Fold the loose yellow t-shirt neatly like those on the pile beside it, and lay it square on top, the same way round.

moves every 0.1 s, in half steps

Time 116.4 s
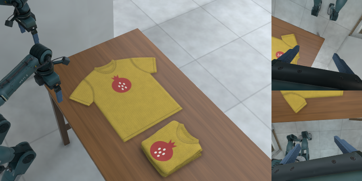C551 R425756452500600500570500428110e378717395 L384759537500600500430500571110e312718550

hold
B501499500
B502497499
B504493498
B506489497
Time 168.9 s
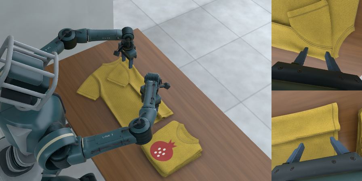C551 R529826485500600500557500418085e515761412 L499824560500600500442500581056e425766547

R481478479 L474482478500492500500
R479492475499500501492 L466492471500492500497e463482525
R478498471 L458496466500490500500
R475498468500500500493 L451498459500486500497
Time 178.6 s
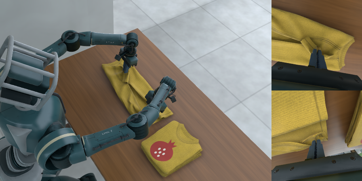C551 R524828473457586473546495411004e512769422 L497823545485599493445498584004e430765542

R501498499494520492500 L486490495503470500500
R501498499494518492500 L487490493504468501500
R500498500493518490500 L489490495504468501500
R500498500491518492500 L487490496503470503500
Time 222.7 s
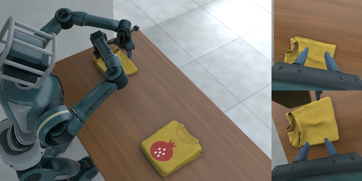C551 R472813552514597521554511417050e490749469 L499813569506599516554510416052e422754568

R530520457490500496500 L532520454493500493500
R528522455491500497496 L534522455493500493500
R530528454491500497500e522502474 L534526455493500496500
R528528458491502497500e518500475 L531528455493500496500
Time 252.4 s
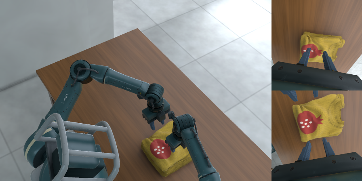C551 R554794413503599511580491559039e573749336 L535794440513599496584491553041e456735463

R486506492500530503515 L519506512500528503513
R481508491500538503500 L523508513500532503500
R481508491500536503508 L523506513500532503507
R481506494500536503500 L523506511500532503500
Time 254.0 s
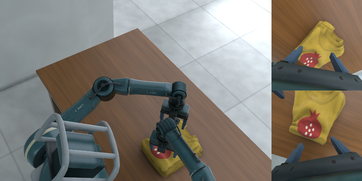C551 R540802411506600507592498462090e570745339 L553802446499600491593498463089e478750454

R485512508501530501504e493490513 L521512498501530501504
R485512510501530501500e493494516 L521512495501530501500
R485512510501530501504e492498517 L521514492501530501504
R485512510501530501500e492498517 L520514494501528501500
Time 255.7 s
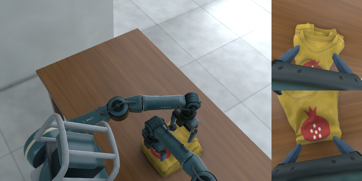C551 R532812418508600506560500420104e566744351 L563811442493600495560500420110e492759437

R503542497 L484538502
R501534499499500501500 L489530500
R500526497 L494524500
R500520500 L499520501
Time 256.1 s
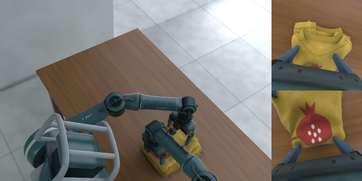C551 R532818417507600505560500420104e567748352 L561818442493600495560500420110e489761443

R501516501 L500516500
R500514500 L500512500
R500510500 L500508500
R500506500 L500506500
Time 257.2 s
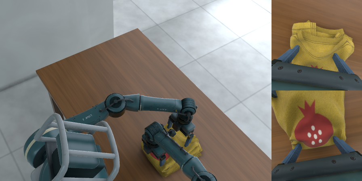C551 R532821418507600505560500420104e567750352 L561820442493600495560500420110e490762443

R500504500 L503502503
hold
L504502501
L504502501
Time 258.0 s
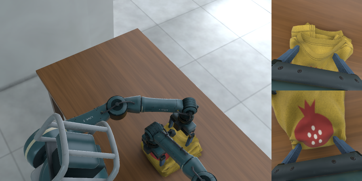C551 R532821418507600505560500420104e567750352 L562820443493600495559500419110e491764440

L507502504500502500500
L509502505500504500500
L509500505500504500500
L510502504500504500500
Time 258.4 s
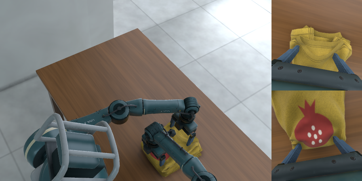C551 R532821418507600505560500420104e567750352 L564821444493600495557500418110e494765436

L509500505
L506500503500502500500
hold
hold
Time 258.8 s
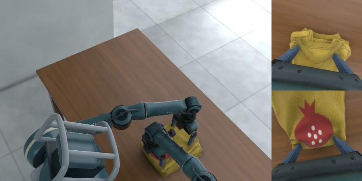C551 R532821418507600505560500420104e567750352 L565820445493600495556500417110e496767431

L499490501500498500500
L499478504500496500490
L496478507500492500500
L495488509501490501477
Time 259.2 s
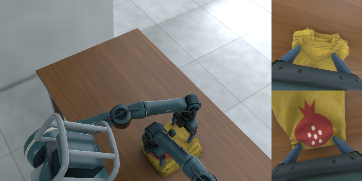C551 R532821418507600505560500420104e567750352 L565817445493600495558500419100e495765432

L491494516501486501500
L489494517501482501478
L488494519500480500500
L488496519501480501482
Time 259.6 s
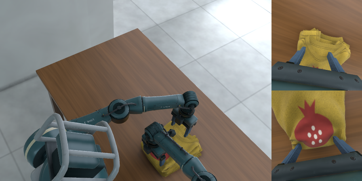C551 R532821418507600505560500420104e567750352 L562816449493600495568501426069e493763437

L488498519501482501500
L491500516501486501491
L492502514500488500500
L493506510500490500494
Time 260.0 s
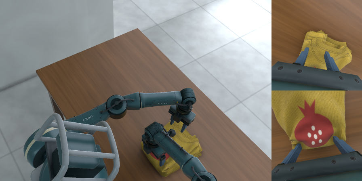C551 R532821418507600505560500420104e567750352 L560816452493600495576502435052e490762442

L493512510500490500500
L495518509501492501497
L496520507501494501500
L496520504500494500500
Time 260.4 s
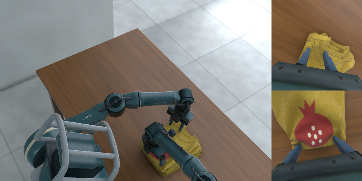C551 R532821418507600505560500420104e567750352 L559819454493600495580503440042e489763444

L497514503
hold
hold
hold
L499502501500500500493
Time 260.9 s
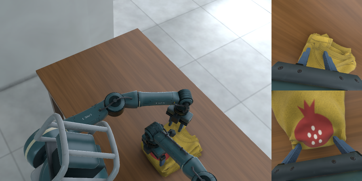C551 R532821418507600505560500420104e567750352 L559821454493600495581503441042e488764445

L499502501500500500490
L499500504500500500490
L499500501500500500490
L499500501500500500490
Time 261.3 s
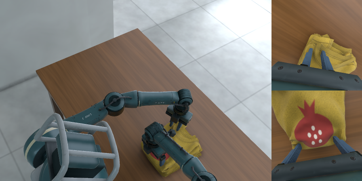C551 R532821418507600505560500420104e567750352 L558821455493600495581503441023e488764446

L499500501500500500490
L497500503
L497502503500500500495
hold
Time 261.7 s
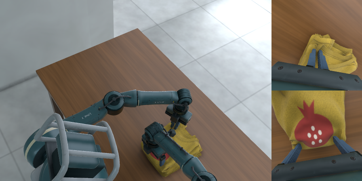C551 R532821418507600505560500420104e567750352 L558821455493600495581503441007e487764447

L499502501500500500495
hold
L499500501
hold
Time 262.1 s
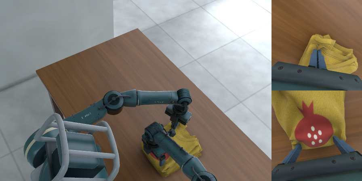C551 R532821418507600505560500420104e567750352 L557821456493600495581503441003e487763447

L499498501
hold
hold
hold
L501490501
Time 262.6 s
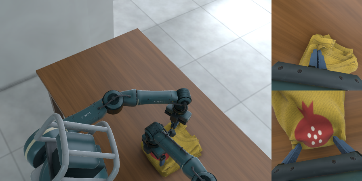C551 R532821418507600505560500420104e567750352 L557821456493600495581503441003e487763448

L503478503
L506476503500502500500
L507480504
L507486504500502500500
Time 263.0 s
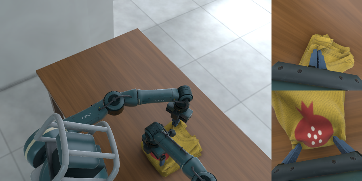C551 R532821418507600505560500420104e567750352 L558816456493600495580503440003e488762445

L509490505500502500500
L510498507500504500500
L512502508
L509502508500502500500e532522439
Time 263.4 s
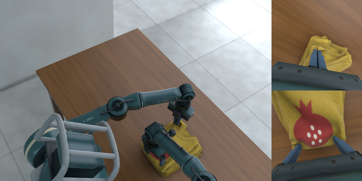C551 R532821418507600505560500420104e567750352 L560815458493600495579503439003e492764438

L503502503500502500500e528520441
Le517514461
hold
hold
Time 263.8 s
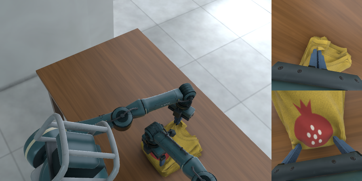C551 R532821418507600505560500420104e567750352 L560815458493600495578503438003e496767430

hold
L507502507504502496500e482480549
Re497492500 L509502505507502493500e458466586
L500504506505500491500e455468581
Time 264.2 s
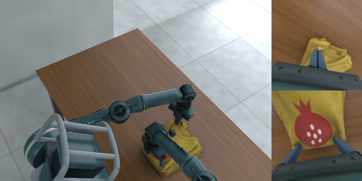C551 R532821418507600505560500420104e567749352 L561816459494600498578503437003e492764438

L504500501505502489500
L506506503504502490500
L507510504504502493500
L506512505504502493500
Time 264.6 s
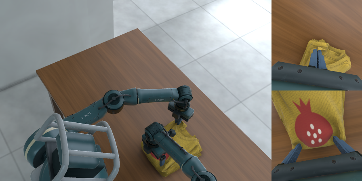C551 R532821418507600505560500420104e567749352 L562817459501600501577500436003e487761446

L504514504503502494500
L502510504503502497500
L501506501
hold
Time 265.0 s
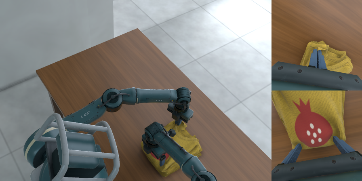C551 R532821418507600505560500420104e567749352 L562819460504600503576499435003e486761448

hold
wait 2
L499502507501502499500
L496502513503504497500
R500504500 L493500513503504497500
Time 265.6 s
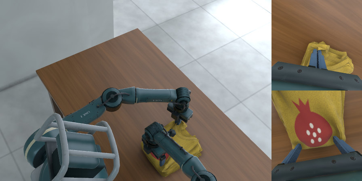C551 R532821418507600505560500420104e567749352 L562819461505600504575499434003e485761450

L496500510501504499510
L499502504500502500504
L500502503500500500508
L500502500
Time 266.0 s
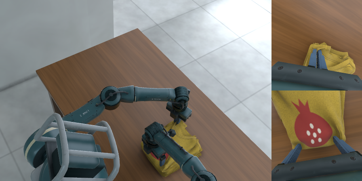C551 R532822418507600505560500420104e567749352 L561819462506600504574499433009e484760451

hold
hold
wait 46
L500500500500500500509
hold
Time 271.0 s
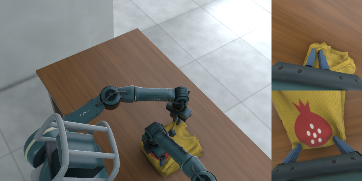C551 R532822418507600505560500420104e567749352 L561819462506600504574499433017e484760451

hold
hold
L500500500500502500512
L501492499
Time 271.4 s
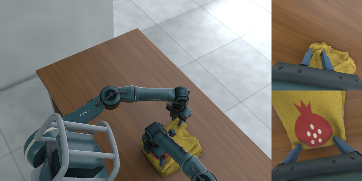C551 R532822418507600505560500420104e567749352 L561819462506600504574499432034e484760451

L501480496500502500512
L503472491500504500500
L505470489500506500500
L508474486500508500500
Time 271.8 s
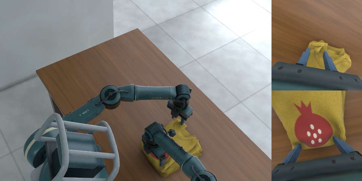C551 R532822418507600505560500420104e567749352 L562813460506600504571499430043e484758450

L509480478500512500503
L513486471501516501500
L519488465503520500500
L523490458503524500500
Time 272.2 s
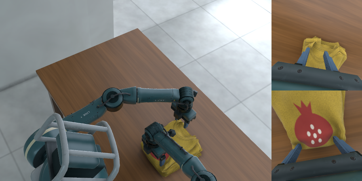C551 R532822418507600505560500420104e567749352 L565810454507600505562500421046e487756446

L524492457503524500500
L516498471501516499500
hold
hold
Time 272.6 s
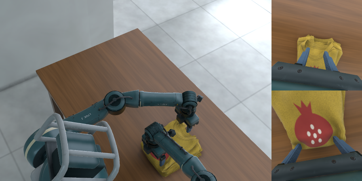C551 R532822418507600505560500420104e567749352 L568809449508600505554500416046e489756442

hold
hold
R500486500 L500490500500498500513
R501470499 L500480500501498499524
R501460499 L499474499
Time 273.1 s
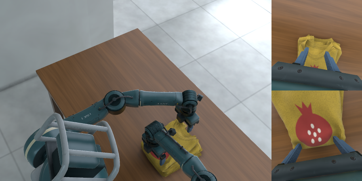C551 R532819417507600505560500420104e566747352 L568807449508600505555500416057e489755442

R500458500 L497472497501498499523
R499456499 L497472497
R499454499 L496470499500498500514
R499454499500498500500 L494470497500496500500
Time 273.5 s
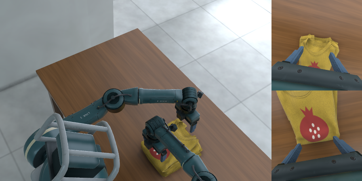C551 R532809417507600505560500420104e566744350 L568801448508599506556500417089e488752441

R499454499 L493470496499496501509
R500452494499498501500 L493468496
R500450494499496501500 L493466496499498501507
R500448494499496501500e491476492 L490466496497498503500
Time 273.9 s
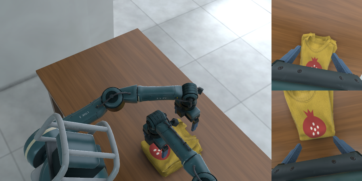C551 R532799417506600505562500421104e565740348 L566794448508600505557500418105e487749441

R498450496499496501500e491476492 L490466496496498504500
R498470496 L493478496
hold
R500500500
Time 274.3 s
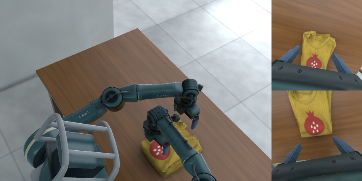C551 R532792416506600504563500422104e564737347 L565789447506600504558500419104e488747439

hold
R500498497500500500503 L499498501500500500503
R500492489500498500500 L485488510500498500500
R501484479499496499505 L468478519500494500500
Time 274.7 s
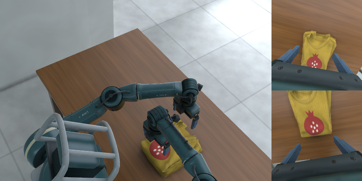C551 R532791415505600504563500423107e564737346 L563789448506600504559500419107e486746441

R502480472499494499500 L458474524500494500500
R502480469500494500500 L454476523500494500503
R503482467500494500500 L451478523500494500500
R503482467499494499500 L448480523500494500500
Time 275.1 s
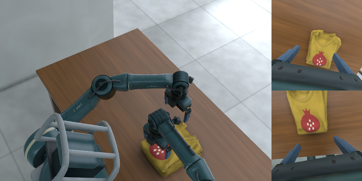C551 R533787408506600504567500425109e566735340 L554783453506600504562500422110e477741451

R506484467499494499500 L446482523500494500500
R506484467500492500500 L441484522500494500500
R506484464500492500500 L436484522499494501500
R506486464499494499500 L431486521499494501500
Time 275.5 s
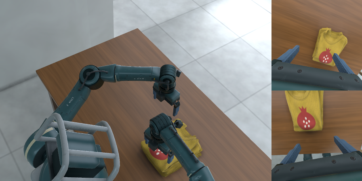C551 R534783401506600505571499429109e567735333 L541780457506600504566499425110e464737460

R507486463500494497500 L427488519500494500500
R507486463500494497500e501494460 L423488521500494500500
R509486462500492497500 L419490520499494501500
R510488463500492497500 L421492517499494501500
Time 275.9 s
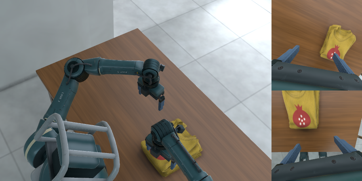C551 R536780393508600505574498433109e568734325 L524777461506600505569499428110e448736468

R508494477 L451496512
R503498491 L483498503
R500500500500500500500
hold
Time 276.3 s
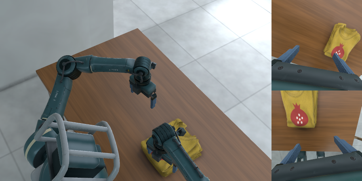C551 R536779390508599506575498434109e568735322 L518777463506600504570499429110e442736470

R500500500
hold
hold
hold
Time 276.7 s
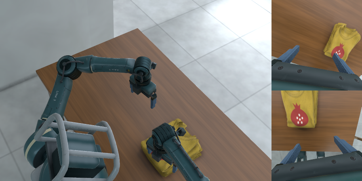C551 R536779390508599506575498434109e568735322 L518777463505600504570499429110e442736470

hold
hold
hold
hold
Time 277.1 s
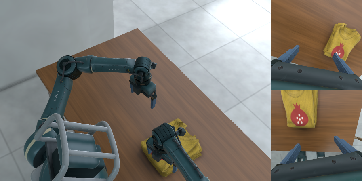C551 R536779390508599506575498434109e568735322 L518777463505600504570499429110e442736470

done
